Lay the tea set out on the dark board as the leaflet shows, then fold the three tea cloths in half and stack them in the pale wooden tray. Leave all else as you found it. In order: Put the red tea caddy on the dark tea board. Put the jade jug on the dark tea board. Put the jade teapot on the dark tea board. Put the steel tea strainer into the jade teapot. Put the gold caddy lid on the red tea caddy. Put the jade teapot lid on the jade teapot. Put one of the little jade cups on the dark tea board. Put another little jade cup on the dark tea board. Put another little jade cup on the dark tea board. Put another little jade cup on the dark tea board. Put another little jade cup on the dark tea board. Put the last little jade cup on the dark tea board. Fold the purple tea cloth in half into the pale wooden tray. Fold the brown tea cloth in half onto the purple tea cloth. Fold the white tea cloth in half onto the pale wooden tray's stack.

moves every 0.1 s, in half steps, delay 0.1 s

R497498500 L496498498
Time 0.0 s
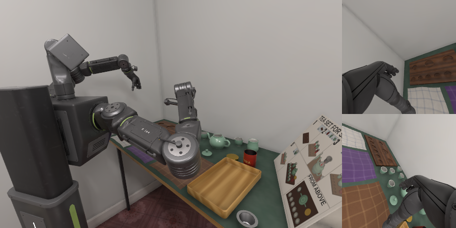C515 R516563434500600500529500596081t513490603i518589604m503590605r489590602l476588586e505553345 L438525528500600500471500404080t513510603i518411604m503410605r489410602l476412586e358495488

R497500500 L496496498
Re497494497 L497490500e503492500
Re494486492 L499482498e503484500
Re488478489 L499472498e503474500
R497500497e487470487 L497464497e501466502
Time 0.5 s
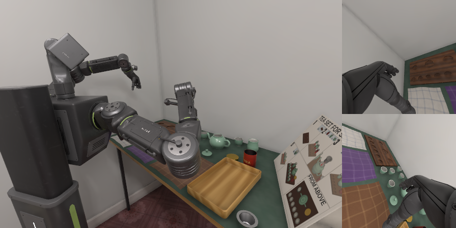C515 R516563434500600500529500596081t513490603i518589604m503590605r489590602l476588586e504552345 L438524528500600500471500404080t513510603i518411604m503410605r489410602l476412586e358493488

Re486464486 L496456498e500458500
Re484460484 L496452498e500452500
Re486458486 L496450498e502450499
Re484460487 L497450497e503450500
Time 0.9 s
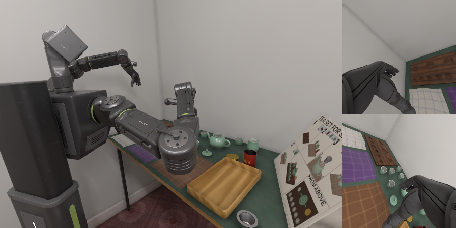C515 R516563434500600500529500596081t513490603i518589604m503590605r489590602l476588586e502546342 L438517528500600500471500404080t513510603i518411604m503410605r489410602l476412586e358487488

Re487462490 L499452498e501452502
Re488466492 L499456498e501456502
R496496498e492470494 L497462500e501464502
Re493476495 L496468498e502472499
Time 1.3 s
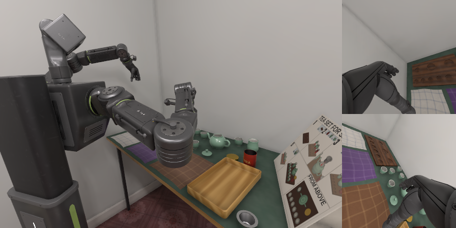C515 R516564434500600500529500596081t513490603i518589604m503590605r489590602l476588586e500540341 L439509528500600500471500404080t513510603i518411604m503410605r489410602l476412586e358479488

L496478498e502482499
hold
hold
hold
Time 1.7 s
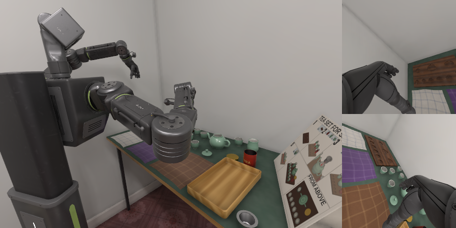C515 R516563434500600500529500596081t513490603i518589604m503590605r489590602l476588586e499537340 L438505528500600500471500404080t513510603i518411604m503410605r489410602l476412586e358475488

R498500488500502500500
R500502474500506500500e477522488
R499508454500512500500e454548479
R499512436500516500500e433570475
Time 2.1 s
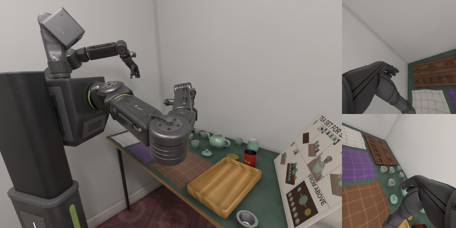C515 R516564432500600500531500595081t513490603i518589604m503590605r489590602l476588586e497538339 L439505528500600500471500404080t513510603i518411604m503410605r489410602l476412586e358475488

R499518418500520500500
R500522403500522500500
R501524395500526500500
R502524389499526498500
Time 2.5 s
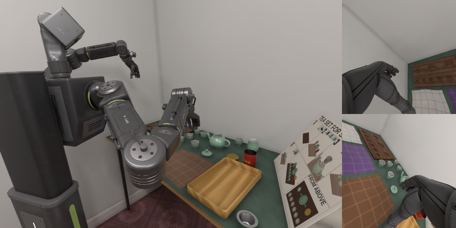C515 R516567418500600501542500591081t513490603i518589604m503590605r489590602l476588586e483548333 L438505528500600500471500404080t513510603i518411604m503410605r489410602l476412586e358475488

R500524388499528498500
R500524388497528500500
R499524389498528501500
R499526389498526501500
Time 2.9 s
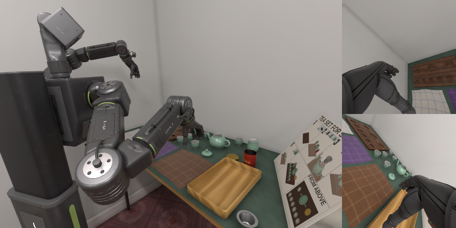C515 R516571400500600501556499583081t513490603i518589604m503590605r489590602l476588586e461551326 L438505528500600500471500404080t513510603i518411604m503410605r489410602l476412586e358475488

R500526388499526498500
R500524391499526498500
R499520399499526498500
R500518412498522501500
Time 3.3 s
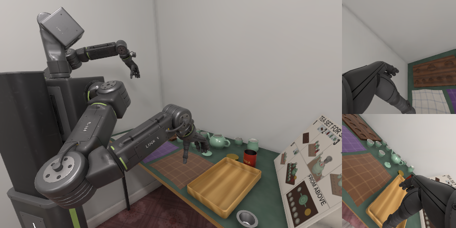C515 R516576382500600501568499573081t513490603i518589604m503590605r489590602l476588586e443552325 L438505528500600500471500404080t513510603i518411604m503410605r489410602l476412586e358475488

R501514432498516501500
R500510450500512500500
R499506470
R498502486499504498500
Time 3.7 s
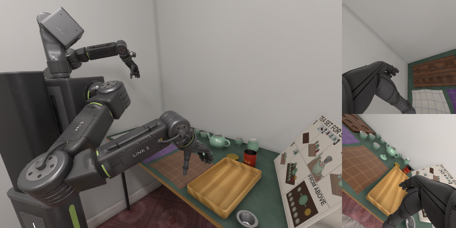C515 R517578370500600501575499566081t513490603i518589604m503590605r489590602l476588586e433551327 L438505528500600500471500404080t513510603i518411604m503410605r489410602l476412586e358475488

hold
hold
hold
hold
hold
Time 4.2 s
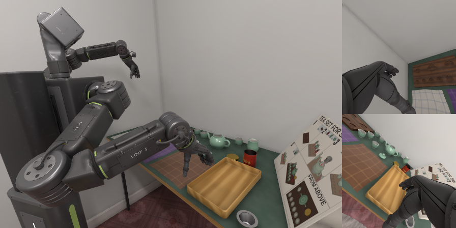C515 R517578370500600500575500566081t513490603i518589604m503590605r489590602l476588586e433551327 L438505528500600500471500404080t513510603i518411604m503410605r489410602l476412586e358475488

R496498498
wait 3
B501500500
B507499500
B519496500
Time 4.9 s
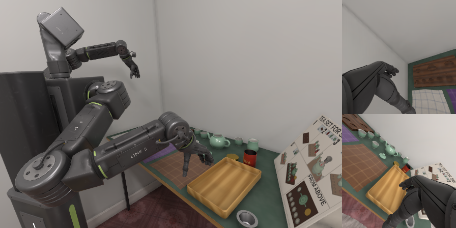C515 R516578370500600500575500566081t513490603i518589604m503590605r489590602l476588586e433551328 L438505528500600500471500404080t513510603i518411604m503410605r489410602l476412586e358475489

B533493500
B544491500
B551490499
B555490499
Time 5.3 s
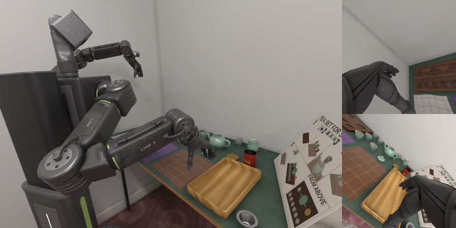C515 R522578380501600500575499566081t513490603i518589604m503590605r489590602l476588586e439551338 L444505539500600500471500404080t513510603i518411604m503410605r489410602l476412586e364475500

B554490500
B549491500
B540492500
B528495500
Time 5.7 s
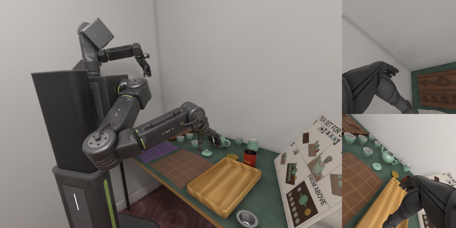C515 R534578402500600500575500566081t513490603i518589604m503590605r489590602l476588586e450551359 L456506561500600500471500404080t513510603i518411604m503410605r489410602l476412586e375475520

B515497500
hold
hold
hold
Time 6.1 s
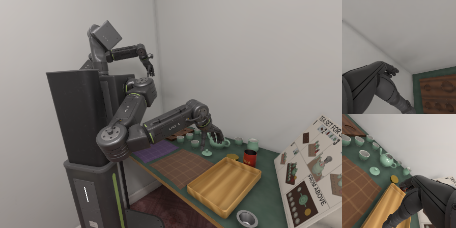C515 R537578408500600500575500566081t513490603i518589604m503590605r489590602l476588586e453551366 L459505567500600500470500404080t513510603i518411604m503410605r489410602l476412586e379474527

hold
hold
hold
hold
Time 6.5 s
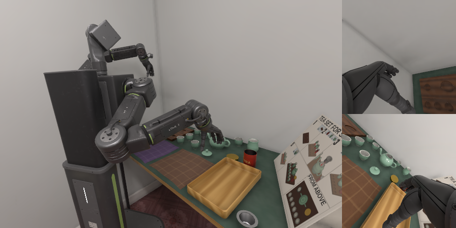C515 R537578409500600500575500566081t513490603i518589604m503590605r489590602l476588586e454551366 L460505567500600500470500404080t513510603i518411604m503410605r489410602l476412586e379475527

hold
hold
hold
hold
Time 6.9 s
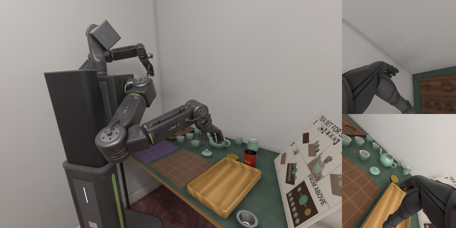C515 R537578408500600500575500566081t513490603i518589604m503590605r489590602l476588586e454551366 L460505567500600500470500404080t513510603i518411604m503410605r489410602l476412586e379475527

hold
Ri501500500r500491501l500498501
Rm501500500r500464495l502480506
Ri502500500m502500500r502446473l505455497
Rr502457456l506449473
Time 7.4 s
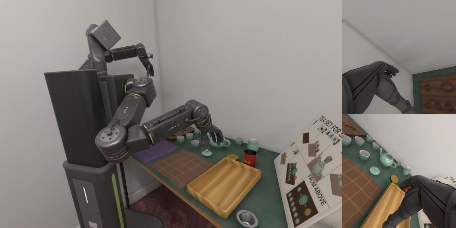C515 R537578408500600500575500566081t513490603i519589604m504590605r489565601l477575591e454551366 L460505567500600500470500404080t513510603i518411604m503410605r489410602l476412586e379475527

Rl503468461
Rl502490471
Rl501500488
Rr500500496l501500495
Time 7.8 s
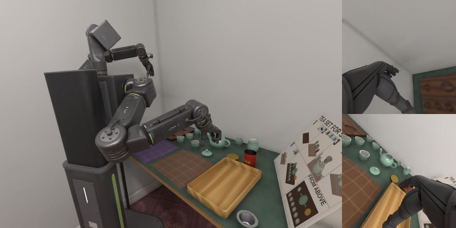C515 R537578408500600500575500566081t513489603i520589604m505590605r491533559l482533554e454551366 L460505567500600500470500404080t513510603i518411604m503410605r489410602l476412586e379475527

R504500502r500500498l500500498
R514502504r500500498l500500498
R532506510500502500500r500500499
R548508517500504500500l500500499
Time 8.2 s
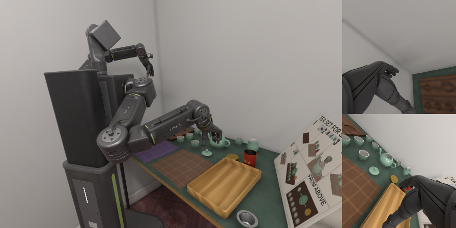C515 R539579409500600500575500566081t513489603i520589604m505590605r491533557l482533551e456552365 L459505567500600500470500404080t513510603i518411604m503410605r489410602l476412586e379475527

R567512525500506500500
R582516530500506500500r500501499
R594518531499508498500
R599518535499508498500
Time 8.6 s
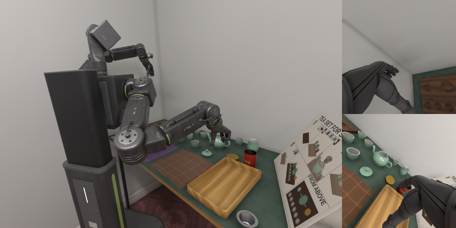C515 R550581413499600500577500563081t513489603i520589604m505590605r491534556l482533550e467553365 L460505567500600500470500404080t513510603i518411604m503410605r489410602l476412586e379475527

R599518535500508497500
R600516536500508497500
R599516535500508497500
R599518535499508498500
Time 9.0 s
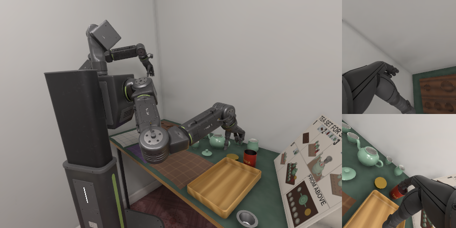C515 R568585418499600500580500560081t513489603i520589604m505590605r491534555l482533550e484555368 L460505567500600500470500404080t513510603i518411604m503410605r489410602l476412586e379475527

R595516533499508498500
R585514531500508497500
R569510523500506497500
R550508516
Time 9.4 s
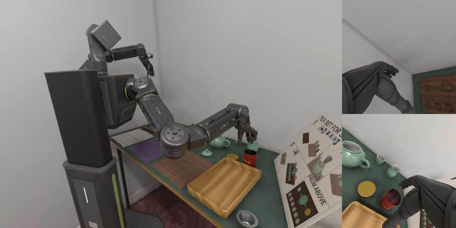C515 R585588424499600500583501556081t513489603i520589604m505590605r491534555l482533550e502556375 L460505567500600500470500404080t513510603i518411604m503410605r489410602l476412586e379475527

R530504509500504497500
hold
hold
R499498498500500500500
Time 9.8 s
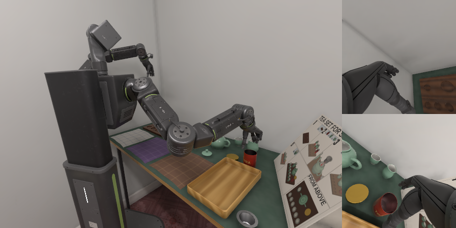C515 R589589425500600500584500555081t513489603i520589604m505590605r491534555l482533550e505556377 L460505567500600500470500404080t513510603i518411604m503410605r489410602l476412586e379475527

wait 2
R500504500t500503501i500494501m500497500
R503512500t500505501m500495500
R506522501m500495500
R508532501t500504501m500499500
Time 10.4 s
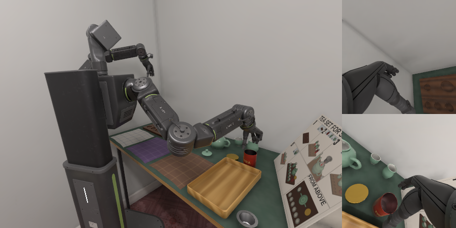C515 R589589425500600500583500555081t513492604i520584605m505587605r491534555l482533550e505556377 L460505567500600500470500404080t513510603i518411604m503410605r489410602l476412586e379475527

R508544501t500510502i500495501m500496501r500500499l500500499
R507550502t500501500i500499500m500498500r500500501
R503552500t500506501i500497501m500496500r500500499
R500546500t500513501i500494501m500493500r500500498l501501498
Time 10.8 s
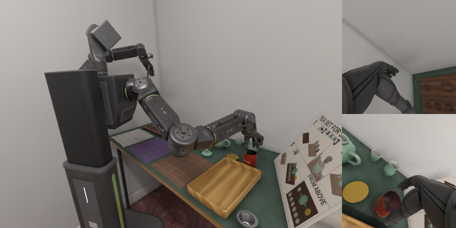C515 R591596426500600500583500555069t513500606i520580606m505583606r492534555l482533550e506558379 L460505567500600500470500404080t513510603i518411604m503410605r489410602l476412586e379475527

R499536498t500497499i500502499m500500499r500500501l501500500
R499524498i500504499m500502500r500500501
R497514500m500504500l500500501
Rl500500501
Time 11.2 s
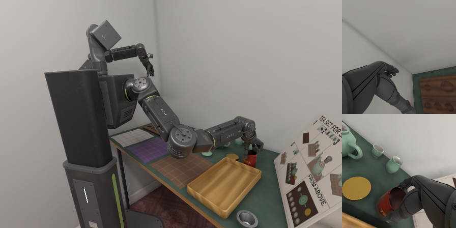C515 R592603426500600500583500555068t513500605i520581606m505581605r492534555l482533549e505560381 L460505567500600500470500404080t513510603i518411604m503410605r489410602l476412586e379475527

hold
hold
Rt500503500i500497500m500498500
Rt500506500i500495500m500495500
hold
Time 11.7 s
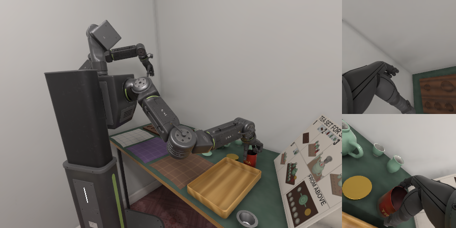C515 R591604426500600500583500555071t513498604i520581605m505581605r492534555l482533550e505560381 L460505567500600500470500404080t513510603i518411604m503410605r489410602l476412586e379475527

Rt500505500i500496500m500495500
Rt500505500i500495500m500495500
Rt500505500m500495500
Rt500505500i500495500m500495500
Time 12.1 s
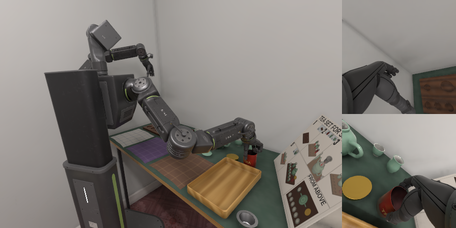C515 R591604426500600500583500555058t513504604i520575605m505575605r492534555l482533550e505560381 L460505567500600500470500404080t513510603i518411604m503410605r489410602l476412586e379475527

Rt500505500i500495500m500495500
Rt500499500i500495500m500495500
R499498498t500502500i500499500m500499500
Rt500509500i500498500m500498499r500500499l500500499
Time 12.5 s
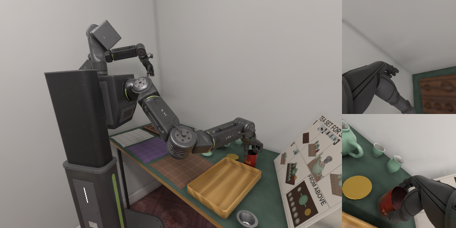C515 R591604426500600500583500555053t513505604i520570605m505570606r492534555l482533550e505560381 L460505567500600500470500404080t513510603i518411604m503410605r489410602l476412586e379475527

Rt501517499i500496500m500496499r500500497l500500498
Rt501518499i499494500m500494499l501500498
Rt501516498i499492499m500491498l501500498
Ri499491499r500500498l501500498
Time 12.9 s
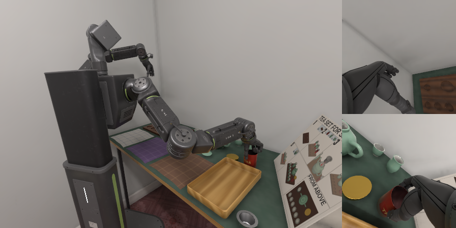C515 R591604426500600500584500555050t513509605i520571605m505571605r492534553l482533548e505560381 L460505567500600500470500404080t513510603i518411604m503410605r489410602l476412586e379475527

Rr500500498
Rm500492499r500500498l500500498
hold
Ri499493500r500500498l500500498
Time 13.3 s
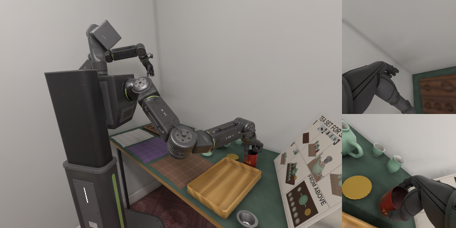C515 R591604426500600500583500555050t513508604i520570605m505570605r492534551l482533546e505560381 L460505567500600500470500404080t513510603i518411604m503410605r489410602l476412586e379475527

R499490498
R497480500
R497460500r500501498l500501499
R498440501
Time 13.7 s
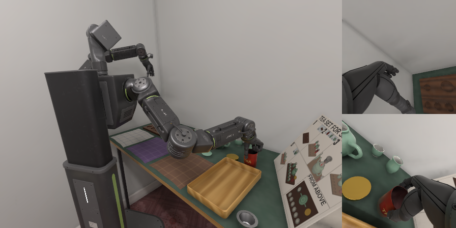C515 R591602426500600500583500555050t513508604i520571605m505571605r492534549l482533544e505560380 L460505567500600500470500404080t513510603i518411604m503410605r489410602l476412586e379475527

R500418503
R499398506
R490396519
R474404540
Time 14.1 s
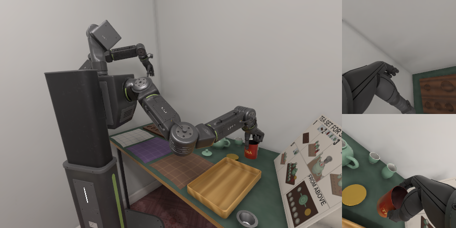C515 R592589427500600500584500555050t513508604i520571605m505571605r492534548l482534544e507556379 L460505567500600500470500404080t513510603i518411604m503410605r489410602l476412586e379475527

R453430562500496500500e513480497
R439458580500494500500e508490501
R431482589500494500500e508496504
R426496595500494500500
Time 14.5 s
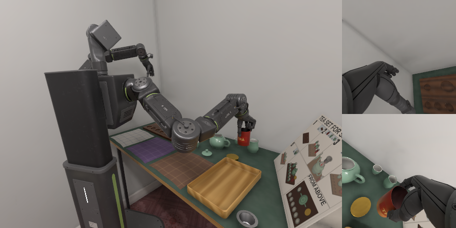C515 R583578439500600500582500557050t513508604i520571605m505571605r492534548l482534544e509553378 L460505567500600500471500404080t513510603i518411604m503410605r489410602l476412586e379475527

R424502597501494502500
R423502595501492502500
R423502595
R424500597501492502500
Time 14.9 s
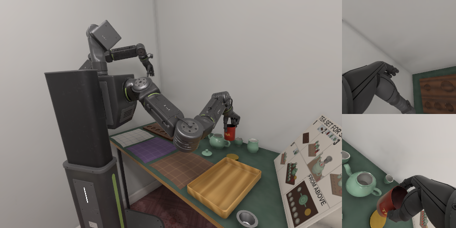C515 R571579456500600499580500560050t513508604i520571605m505571605r492534548l482534544e512554381 L460505567500600500470500404080t513510603i518411604m503410605r489410602l476412586e379475527

R424500597e541490531
R426500595502492499500e552466532
R426502595502492499500e560458538
R426502595e564460549
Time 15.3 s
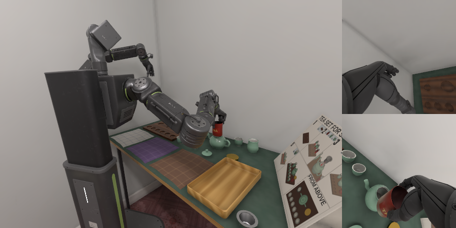C515 R561579470501600499578500562050t513508604i520571605m505571605r492534548l482534544e518552385 L460505567500600500470500404080t513510603i518411604m503410605r489410602l476412586e379475527

R424502597501494502500e566462564
R427502597501492502500e573444575
R428502598501492502500t499516498r500501499l500501499e580418587
R428502598501492502500e580398603
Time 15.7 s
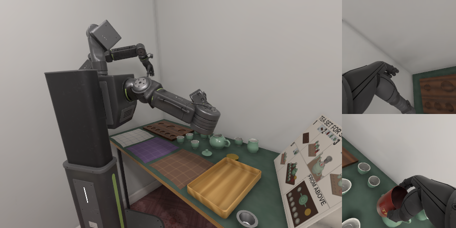C515 R549580487500600499576500565050t513508604i520571605m505571605r492534548l482534544e529544394 L460505567500600500471500404080t513510603i518411604m503410605r489410602l476412586e379474527

R427500600501492502500
R430500600501492502500
R433500597502492499500
R436502598502492499500t502516499r499501500
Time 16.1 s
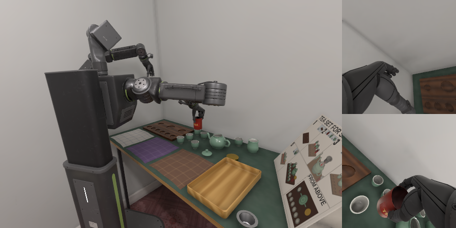C515 R538580504500600500573500569050t512508604i520571605m505571605r492535547l482535543e543525414 L460505567500600500471500404080t513510603i518411604m503410605r489410602l476412586e379475527

R434502599500492500500
R431502602501492502500e469406669
R431502604501492502500e454424660
R429504606501490502500e444440648
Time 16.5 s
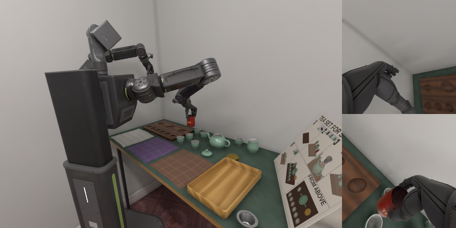C515 R528581521501600499570500571050t513508605i520571605m505571605r491536547l482535543e543502442 L460505567500600500471500404080t513510603i518411604m503410605r489410602l476412586e379474527

R432510603501490502500e441468635
R434522599501490502500e442494621
R444540580
R463560552
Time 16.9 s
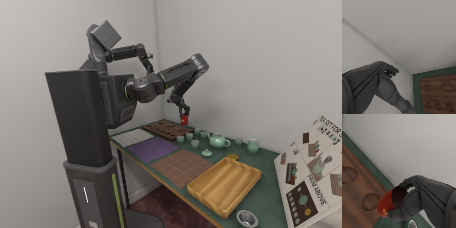C515 R518584538500600499566501575050t513508605i520571605m505571605r491536547l482535543e535495466 L460505567500600500471500404080t513510603i518411604m503410605r489410602l476412586e379474527

R479564528e470526558
R491556510503498500500e470514548
R497538503e474500535
hold
